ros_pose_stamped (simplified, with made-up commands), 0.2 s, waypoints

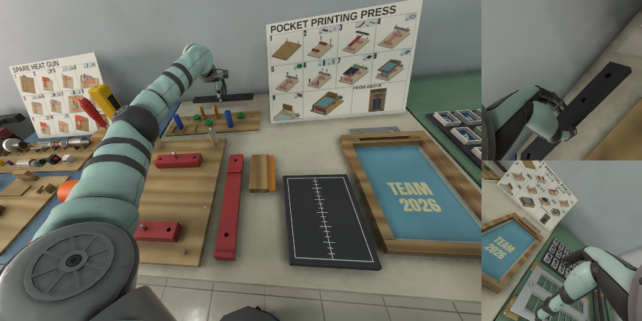R 540 -271 1085, 0 0 -100, 94 34 0, 81, tips 13 -10 103, 18 89 104, 3 90 105. L 688 556 905, 0 0 -100, -89 -45 0, 29, tips 13 -18 104, 20 -60 105, 6 -60 105. Base. Head 36 35. Camera 202 53 1252, 49 49 -72, 57 -81 -15
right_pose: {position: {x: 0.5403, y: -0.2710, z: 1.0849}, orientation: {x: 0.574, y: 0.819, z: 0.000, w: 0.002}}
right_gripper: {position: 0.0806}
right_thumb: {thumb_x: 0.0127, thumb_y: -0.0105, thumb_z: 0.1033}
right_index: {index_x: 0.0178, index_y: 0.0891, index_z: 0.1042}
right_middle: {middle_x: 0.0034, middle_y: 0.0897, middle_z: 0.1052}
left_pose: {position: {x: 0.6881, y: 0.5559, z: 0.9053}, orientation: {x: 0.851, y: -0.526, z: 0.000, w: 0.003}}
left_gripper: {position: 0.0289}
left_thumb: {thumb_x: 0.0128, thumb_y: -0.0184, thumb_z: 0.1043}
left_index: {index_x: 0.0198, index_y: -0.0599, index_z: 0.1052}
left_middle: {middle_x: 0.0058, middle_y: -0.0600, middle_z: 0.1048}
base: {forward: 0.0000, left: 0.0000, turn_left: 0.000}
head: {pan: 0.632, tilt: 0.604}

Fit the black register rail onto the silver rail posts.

right_pose: {position: {x: 0.5400, y: -0.2715, z: 1.0848}, orientation: {x: 0.571, y: 0.821, z: 0.003, w: 0.000}}
right_thumb: {thumb_x: 0.0126, thumb_y: -0.0103, thumb_z: 0.1033}
right_index: {index_x: 0.0178, index_y: 0.0890, index_z: 0.1043}
right_middle: {middle_x: 0.0034, middle_y: 0.0896, middle_z: 0.1053}
left_pose: {position: {x: 0.6636, y: 0.5386, z: 0.9553}, orientation: {x: 0.851, y: -0.526, z: -0.001, w: 0.003}}
left_gripper: {position: 0.0147}
left_thumb: {thumb_x: 0.0145, thumb_y: -0.0358, thumb_z: 0.0996}
left_index: {index_x: 0.0188, index_y: -0.0511, index_z: 0.1033}
left_middle: {middle_x: 0.0054, middle_y: -0.0512, middle_z: 0.1020}
base: {forward: 0.0009, left: -0.0001, turn_left: -0.001}
